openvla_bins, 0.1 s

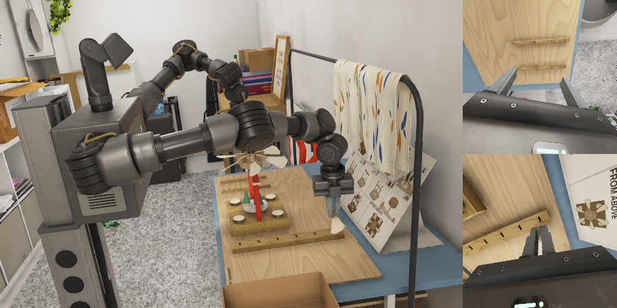R 305 175 1170, 12 91 41, 99 -8 -12, 9. L 41 -40 1580, 10 94 32, -97 3 22, 88. Base. Camera 1407, -11 -94 -32

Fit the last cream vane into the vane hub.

122 112 127 131 159 142 0 128 128 128 128 128 128 203 128 128 128
